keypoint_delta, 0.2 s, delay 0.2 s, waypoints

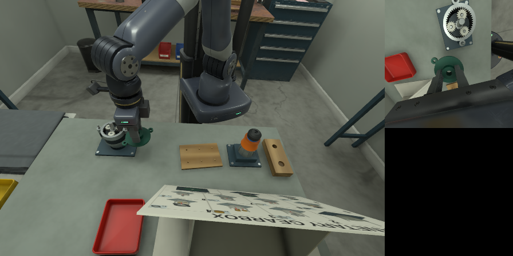R -132 397 319, 0 100 0, -6 0 100, 31. Base. Camera 522, 5 75 66, 100 -7 0

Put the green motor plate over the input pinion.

R430480530474500517526500483 B501500501
